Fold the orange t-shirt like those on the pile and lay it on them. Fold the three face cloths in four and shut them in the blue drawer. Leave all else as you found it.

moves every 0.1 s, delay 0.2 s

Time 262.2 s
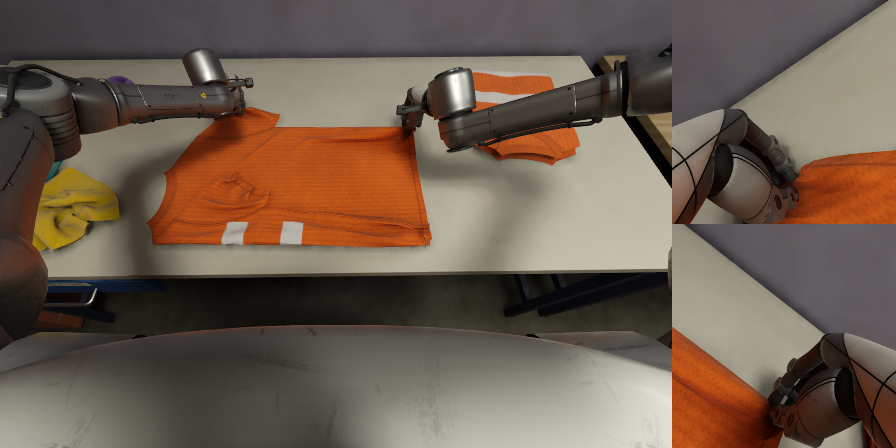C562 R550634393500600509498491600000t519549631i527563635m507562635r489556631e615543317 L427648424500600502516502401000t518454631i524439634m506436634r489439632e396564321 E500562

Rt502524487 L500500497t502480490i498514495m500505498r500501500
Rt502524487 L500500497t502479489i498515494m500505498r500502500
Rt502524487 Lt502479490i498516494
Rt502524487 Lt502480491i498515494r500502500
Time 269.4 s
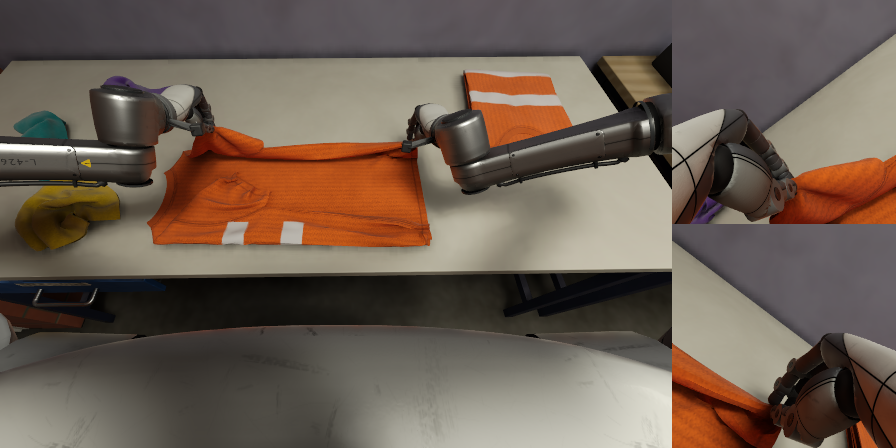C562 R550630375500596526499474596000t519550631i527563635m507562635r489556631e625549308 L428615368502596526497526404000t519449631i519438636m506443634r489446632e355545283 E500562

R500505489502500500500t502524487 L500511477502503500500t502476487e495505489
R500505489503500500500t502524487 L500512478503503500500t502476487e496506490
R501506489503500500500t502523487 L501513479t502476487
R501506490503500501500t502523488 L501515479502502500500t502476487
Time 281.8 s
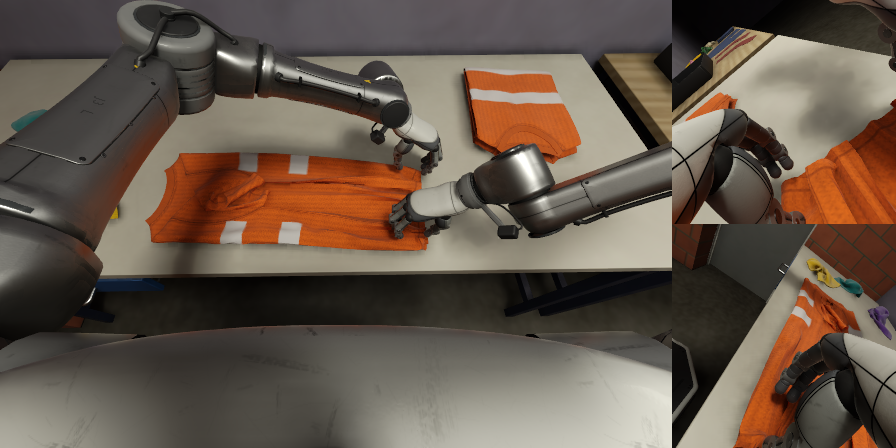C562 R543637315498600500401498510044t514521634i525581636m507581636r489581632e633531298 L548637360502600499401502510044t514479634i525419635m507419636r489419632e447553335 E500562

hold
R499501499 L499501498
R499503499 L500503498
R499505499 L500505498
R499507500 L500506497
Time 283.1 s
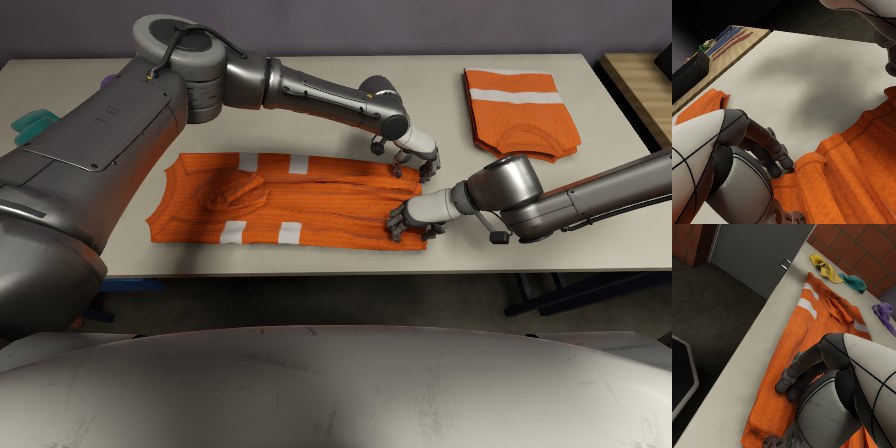C562 R544645315498600500401498510044t514521634i525581636m507581636r489581632e633538299 L549644358502600499401502510044t514479634i525419635m507419635r489419632e449557334 E500562

L500502498
Rm500501500
R500503500500500500500
Ri500499500
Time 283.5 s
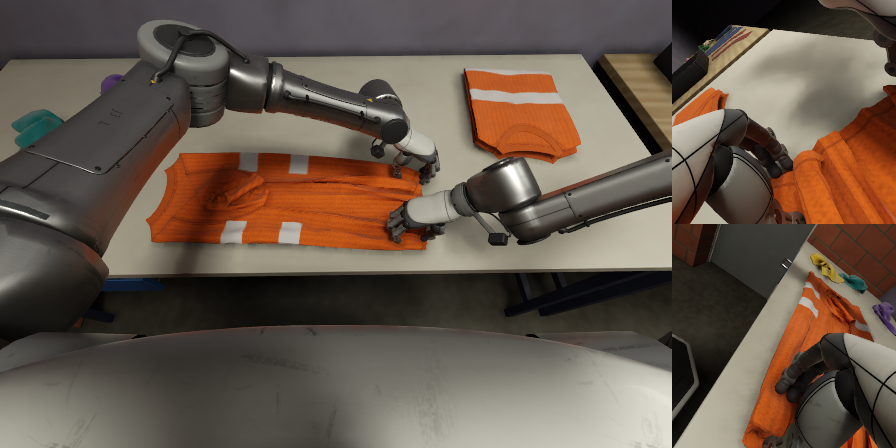C562 R544645316498600500401498510044t514520634i525581635m507581635r489581632e633539299 L549645359502600500401502510045t514480634i525419635m507419635r489419632e449558334 E500562

Rt500501500i500498500m500499500r500498500 Lt500498500i500502500m500502500r500502500
R499503500t500504500i500497500r500496500 L498501499t500495500r500504500
R498503500t501515498i499492499m500496500r500495500 L497501499t501485498i499508499m500504499r500506500
Rt502527494i499486497m500493499r500496500 L497501499t502473493i498514497m500507498
R498503499t503533489i499481495m499490497r500496500 L497501499t503467489i498518495m500510497r500504500
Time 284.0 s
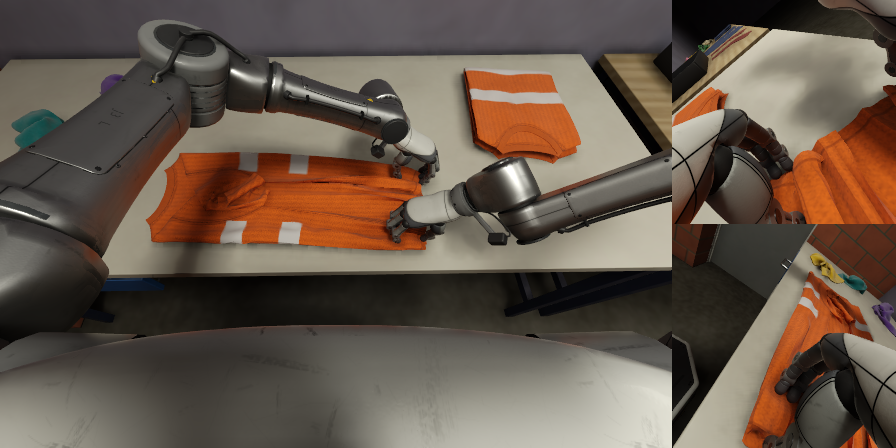C562 R543645316498600500401498510038t514524634i525578635m507579635r489578632e633539299 L549645359501600500401501510038t514476634i525422635m507421635r489423632e449558334 E500562

R498502499t502524492i499484496m500490498r500494500 L497500498t502476491i499514496m500509498r500504500
R498501499t499510497i499491498r500494500 Lt500489496i500508498m500507499r500505500
R498501499t498502500i499494499r500495500 L497499498t499495499i500506499r500505500
R498501499t498500501i500494499m500496500r500495500 L497499499t499496500m499504500r500505500
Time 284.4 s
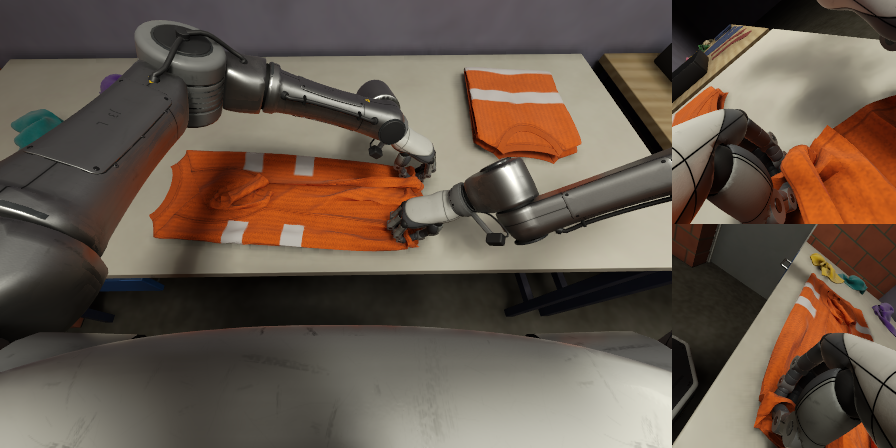C562 R542646316498600500401498510003t519548628i524566633m507569633r489571631e633540299 L548646358502600499401502510004t518453628i524434633m507431633r489429632e448558334 E500562

R498501499t498498502i500496500r500495500 L497499500t499497500i500505499r500504500
R497501499t498499501r500495500 L497499500t499497500i500506499r500504500
Rt499500501 L497500499t499497500m500503500
R498501499t499503499i500496499m500498500r500497500 L497500499t499494498i499507498m500504499r500502500
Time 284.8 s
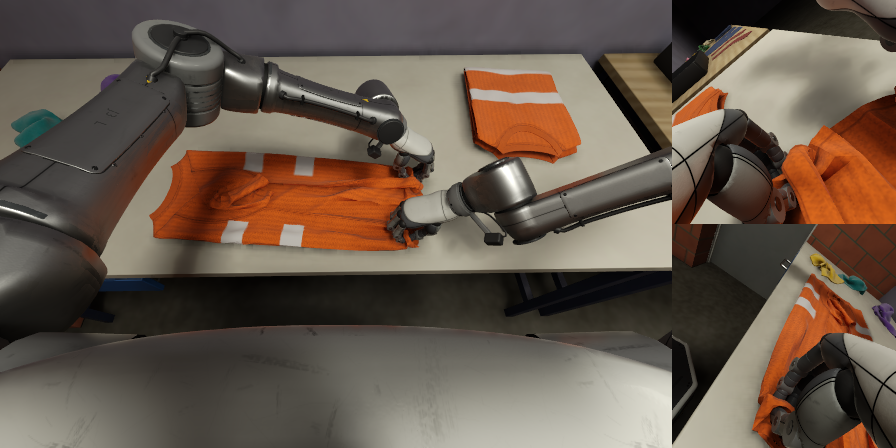C562 R541646316498600500401498510004t518545630i524563634m507566633r489565632e633540300 L547645359502600499401502510005t518455630i525435634m506433634r489434632e447558334 E500562

R498501499t499506498i500495498m500497500 L497500499t500489496i498510497m500506499r500502500
R498501499t500510497i499493498m500496500r500498500 L497500499t500486494i498512496m500507498
R497501499t501518493i498488496m499494499 L497500499t501482492i498514495m500508497
Rt501520491i498487495m499493498r500498500 L497500499t501481491i499516494m500508497r500502499
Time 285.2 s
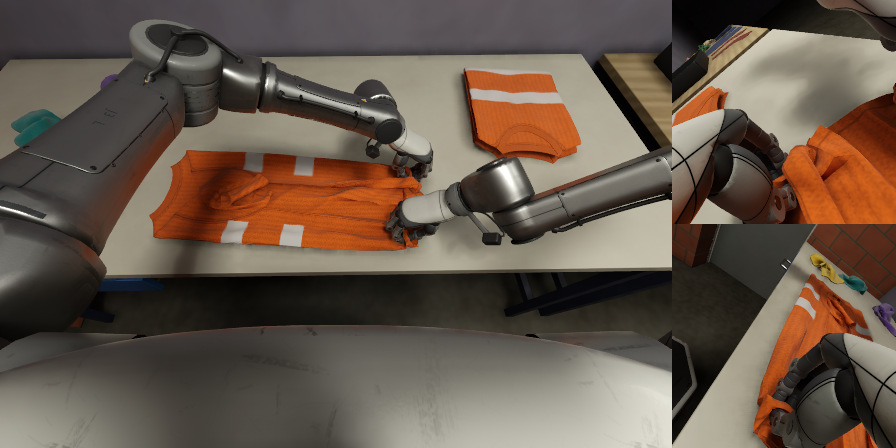C562 R541646316498600500401498510002t518545631i524563634m507564634r489564632e632540300 L546646359502600499401502510003t518454630i524435634m506434634r489436632e447558334 E500562

R498502499t502521490i499485494m500493497r500498500 L497500499t501480491m500508497
R497502500t502521490i499484494m500493497r500498500 L497500499t501480491m500509497
Rt502522490m500492497r500498500 L497500499t501480491i497517494r500502500
R497501499t502522490i497484494r500498500 L497500499t501480491
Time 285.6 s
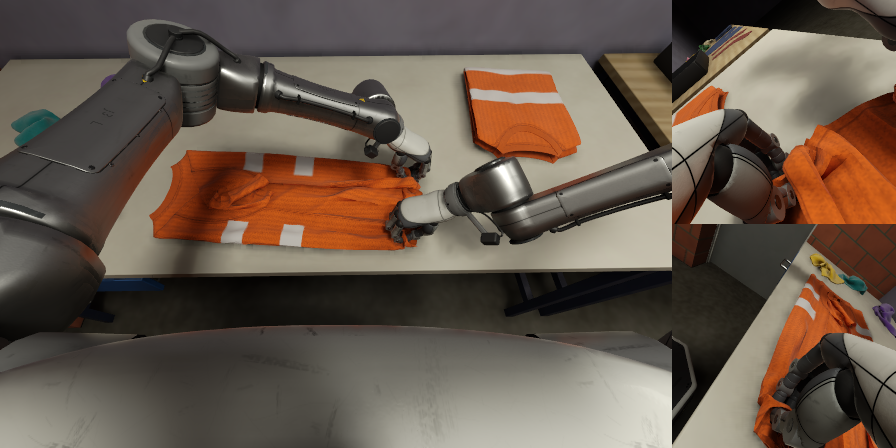C562 R540646316498600500401498510000t518546631i525562634m507563634r489561632e632541301 L545646359502600499400502510002t518453630i525436634m507434635r489438631e446558334 E500562

Rt502523489r500498500 Lt502479490m499510496r500502500
Rt502523489i497483493m499491497r500498500 Lt502479490i498518493m499511496r500502500
Rt502523489 Lt502479490
Rt502523489 L499500498t502478490
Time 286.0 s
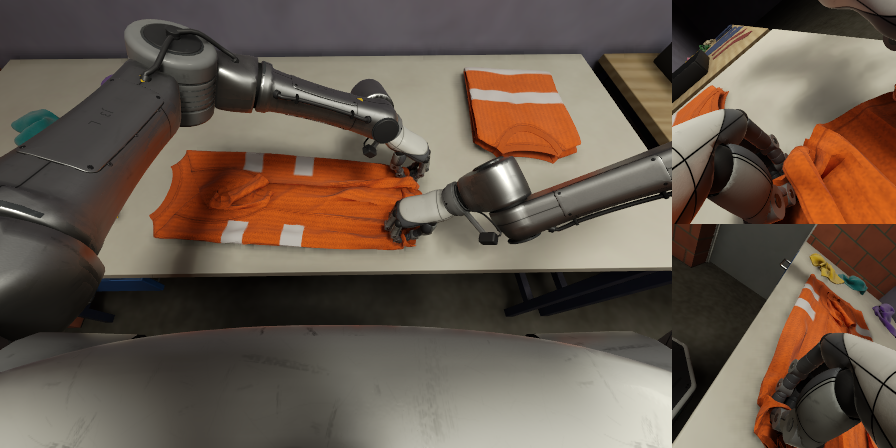C562 R540645316498600500401498510000t518546631i524562635m506562634r489559632e632541301 L545645359502600499400502510002t518453631i525436635m506435635r489440631e445558334 E500562

Rt502524489m500491496r500498499 Lt502478490i497519493r500501500
Rt502524489 Lt502478490
Rt502524489i498482493 Lt502477489m500511495r500502500
Rt502524488 Lt502477489m500512495
Rt502524488 Lt502477489i497520492
Rt502525488m500490496r500498500 Lt502477489
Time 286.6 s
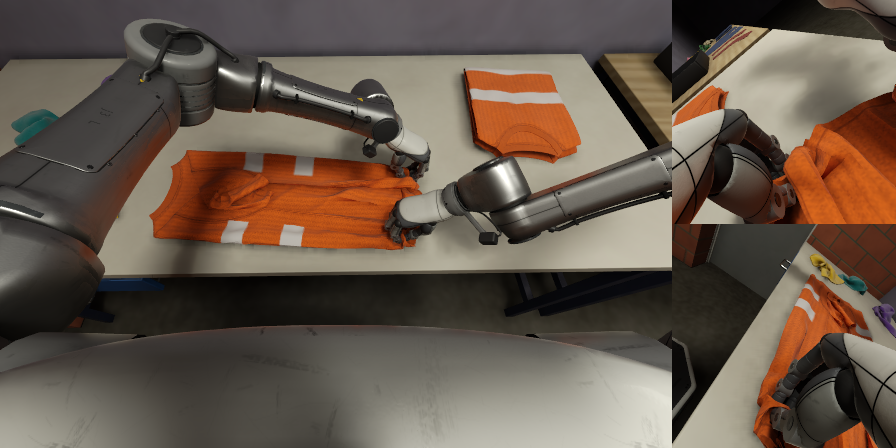C562 R540645316498600500401498510000t518546632i526562635m506562635r489559631e632541301 L545645359502600499400502510002t518453631i525436636m506435635r489441632e445558334 E500562

Rt502525488 Lt502476489
Rt502525488i495483493 Lt502476488
Rt502525488 Lt502476488r500502499
Rt502525488m499489496r500498499 Lt502476488
Rt503525488i497482492e494496507 Lt502476488
Rt503525488e493493509 Lt502476488
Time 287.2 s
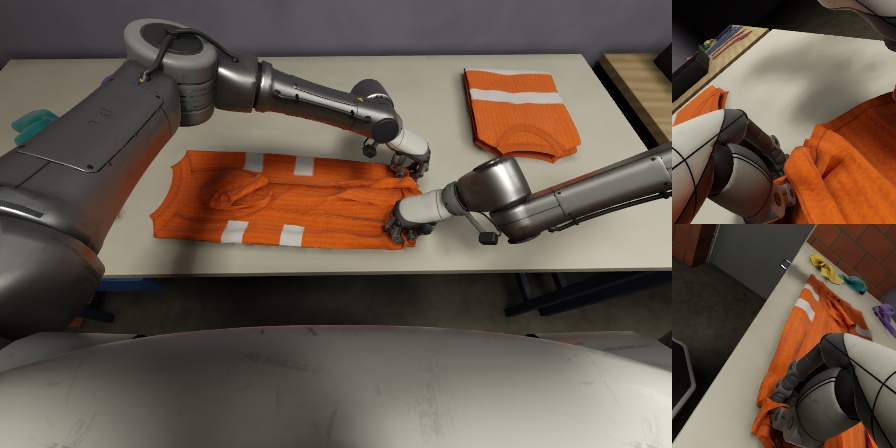C562 R540645316498600500401498510000t518547632i525561635m507562635r489558632e632541301 L545645359502600500400502510001t518453631i525436636m506435636r489442631e445558334 E500562

Rt503526487r500498500e491496509 Lt502476488r500501500
Rt503526487m499489495 Lt502476488
Rt503526487e494499506 Lt502476488
Rt503526487 Lt502476488
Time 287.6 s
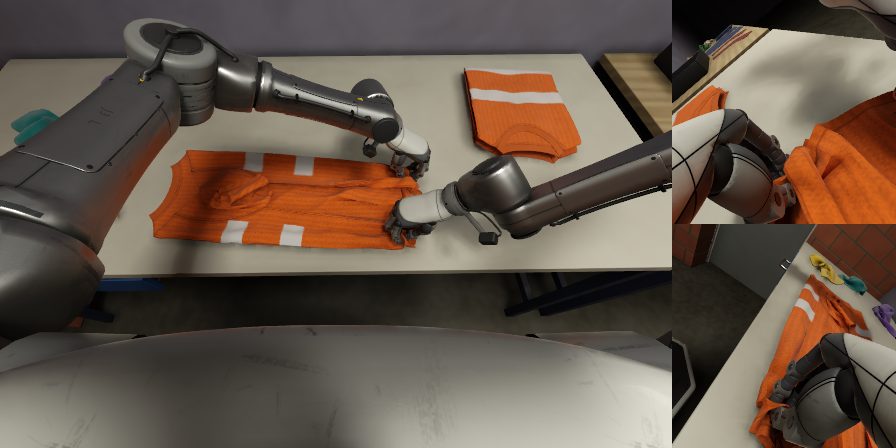C562 R540645316498600501401498510000t518547632i527560635m507562635r489557632e629538304 L545645359502600499400502510001t518453631i525436636m506435636r489442632e445558334 E500562

Rt503526487e495500505 Lt502476488
Rt503526487 Lt502476488
Rt503526487 Lt502476488
Rt503526487 Lt502476488
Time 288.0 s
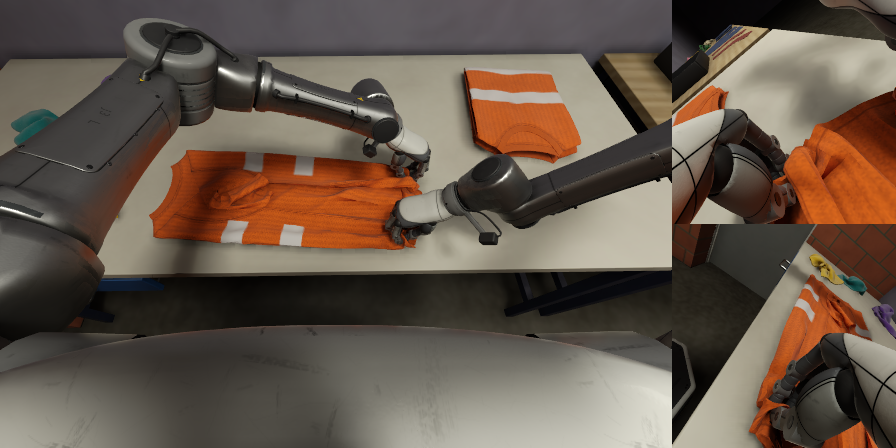C562 R540645316498600501401498510000t518547632i527560635m506561635r488557632e628537305 L545645359502600499400502510001t518453631i525436636m506435636r489442632e445558334 E500562

Rt503526487e501508499 Lt502476488
R500501499t503526487e499502501 L499500500t502476488
R500500499t503526487e499501501 L498498501t502476488
R498497498t503526487e498498502 L497495503t502476488
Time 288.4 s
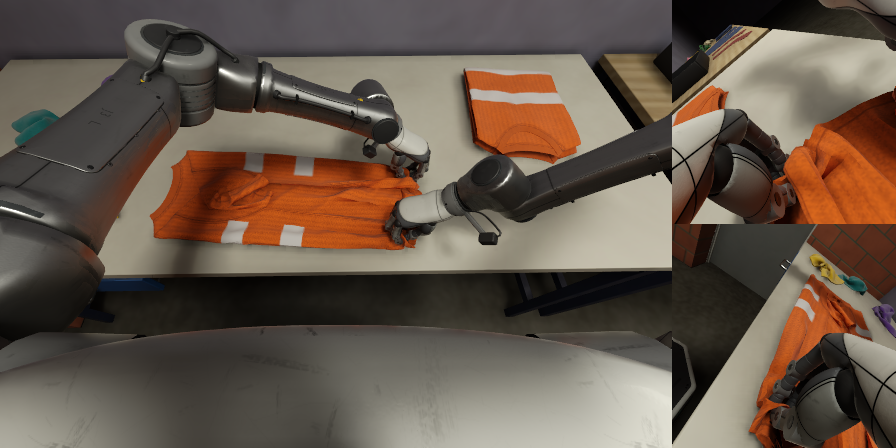C562 R540645316498600500401498510000t518547632i527560635m506561635r488557632e628537305 L545645359502600499400502510001t518453631i525436636m506435636r489442632e446558334 E500562

R497493497t503526487e496495503 L497492505t502476488
R495490497t503526487e497497502 L496488506t502476488
R495488498t503526487 L494487506t502476488
R494486499t503526487r500499500 L493485507t502476488
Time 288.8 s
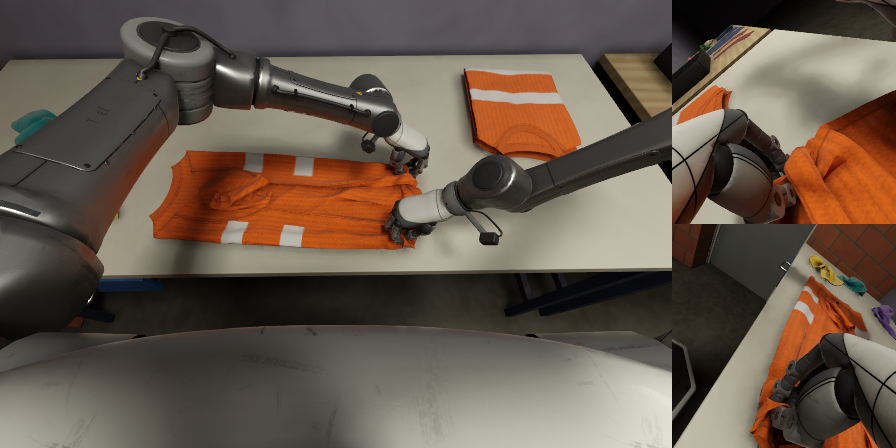C562 R538643315497600501401497510000t518547632i527560635m506561635r489556632e626535306 L544642361502600499400502510001t518453631i525436636m506435636r489442632e444557334 E500562

R491483498t503526487i495482492 L492483507t502476488
R488481498t503526487 L489481507t502476488
R485478498t503526487 L486478508t502476488e490488501
R481476498500499500500t503526487m500489495 L482476508t502476488e487486501
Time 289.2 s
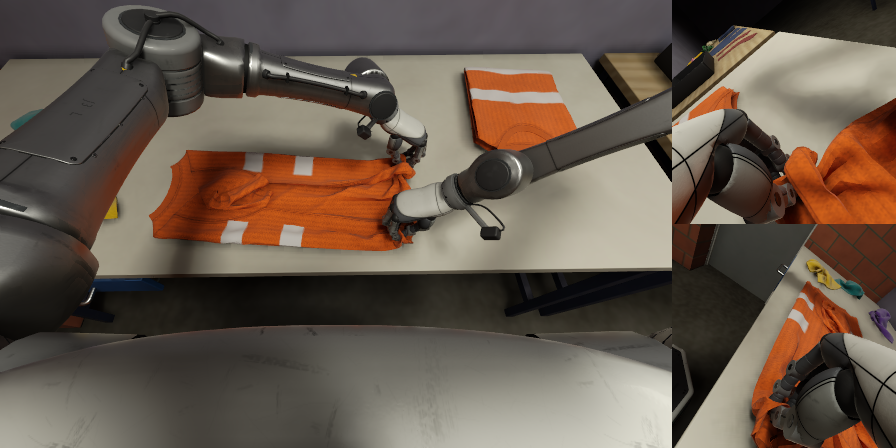C562 R536636315498600500401498510000t518547632i527560635m506561635r489555632e623527308 L540636365502600500400502510001t518453632i525436636m506435636r489442632e441553335 E500562

R479475498t503526487 L480475507t502476488e483488500
R479475498t503526487 L480475505t502476488e481489499
R479475498t503526487r500499500 L480475504t502476488e483487499
R479477498t503526487 L479477503500500500500t502476488
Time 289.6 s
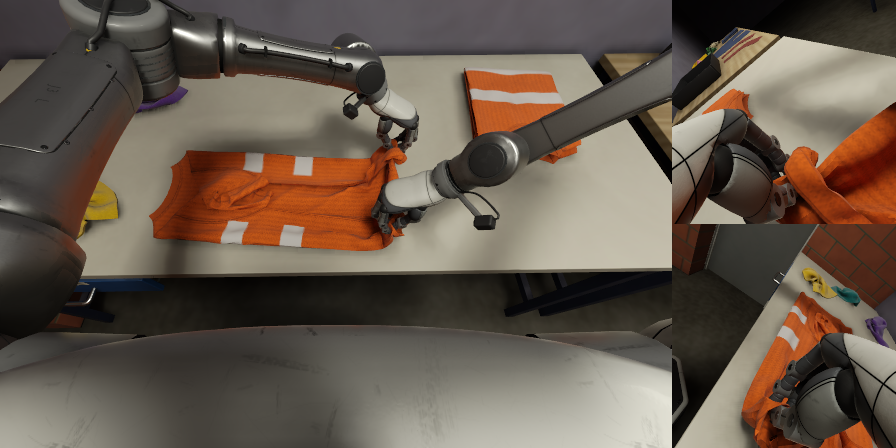C562 R528626315498600500400498510000t518548632i527560635m506561636r489555632e614516313 L533626368502600500401502510001t518453632i525436636m506435636r489442632e433547335 E500562

R479479499500499501500t503526487 L479478502t502476488
R478479500t503526487 L478479500500500499500t502476488
R478479500t503526487 L478479500t502476488
R477480500t503526487 L477480500t502476488
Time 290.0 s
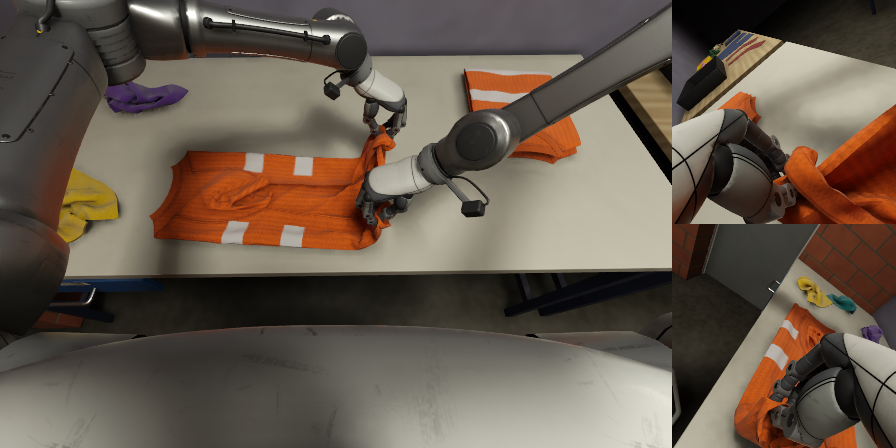C562 R519617315497600500400497509000t518548632i527560635m506561636r488555632e606507315 L524617370503600500401503510001t518453632i525436636m506435636r489442632e424541334 E500562

R476481500t503526487 L477480500499500500500t502476488
R476481501499500501500t503526487i495481492 L476481500499499499500t502476488e481492495
R477481501t503526487 L476481500t502476488e482491495
R477482500t503526487m499488495 L476482500t502476488e482492494
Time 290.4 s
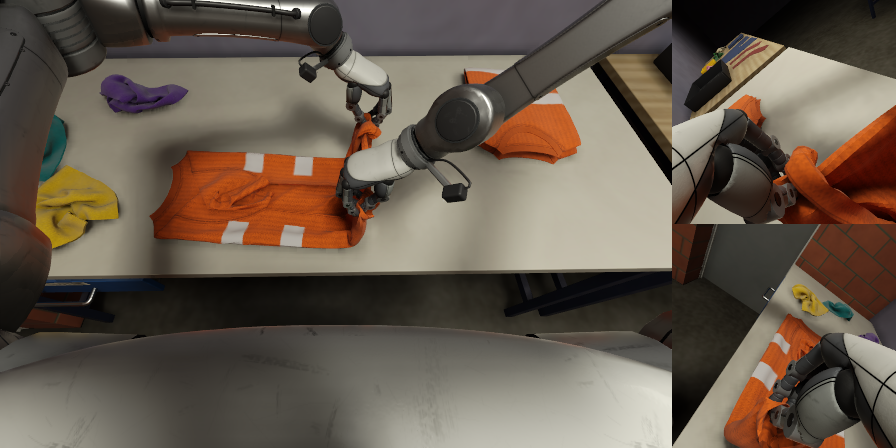C562 R509608316497600500400497509000t518548632i527560635m506561636r488555632e598499317 L515608370504600500400504509001t518453631i525436636m506435636r489442632e415537332 E500562

R476482500500499500500t503527486r500499499 L475482501500500499500t502476488e481494493
R475483500t503527486 L474483501t502476488
R474484500t503527486m500488494 L474484501t502476488
R474486500500500501500t503527486r500499500 L475485501499500499500t502476488
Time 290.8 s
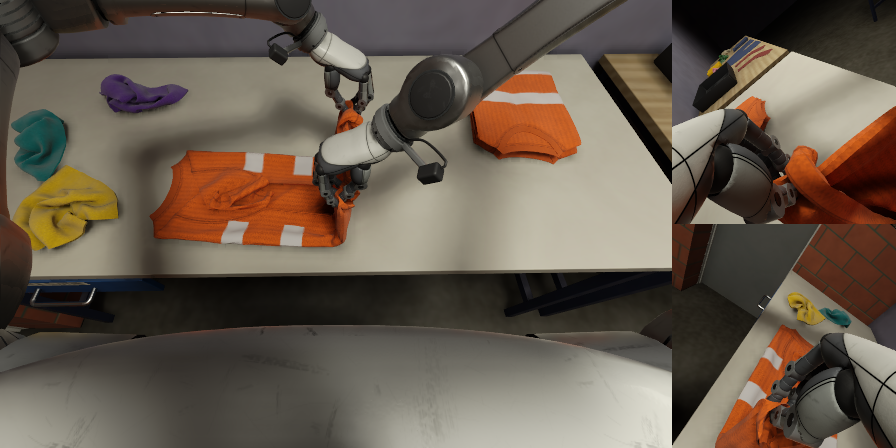C562 R499601316497600499400497508000t518547632i528558635m505560636r489554631e589493318 L504601371505600500401505509001t518453631i525436636m506435636r489442632e406533328 E500562

R475487500t503527486 L474487500t502476488
R474487501t503527486 L473488501t502476488
R473488501500500501500t503527486 L473488501500500499500t502476488e484496491
R472489500499499501500t503527486 L472488501t502476488
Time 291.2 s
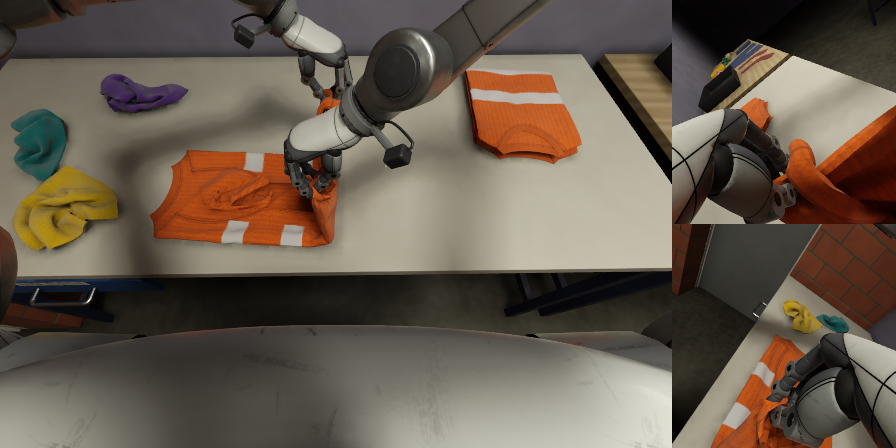C562 R487595317496600498400497508000t518547632i528558635m506560636r488554631e580489318 L491594372507600499401507509001t518453631i525436636m506435636r489442632e397532324 E500562

R473490501t503527486 L472490501500500499500t502476488
R473492501t503527486 L472493501499500499500t502476488
R473495500500500501500t503527486 L472495501499500499500t502476488
R472499501t503527486 L472498501500499499500t502476488
